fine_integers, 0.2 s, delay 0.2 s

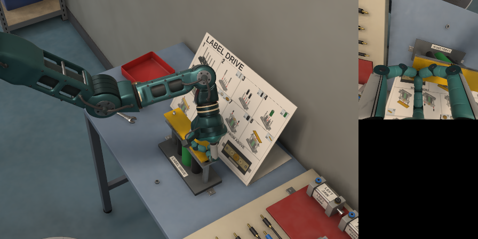R 537 -239 158, 1 0 -100, 31 95 0, 7, tips 0 -13 136, 10 6 135, -10 5 135. Base. Camera -37 -922 1263, 39 56 -74, 82 -57 1
53737,-23906,15841,4935,30918,49,692,0,-1315,13634,966,558,13479,-951,549,13491,0,0,0

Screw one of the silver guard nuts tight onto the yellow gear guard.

53701,-23896,16267,-8732,30207,8,1081,0,-1283,13675,1214,680,13710,-1215,652,13722,18,0,2
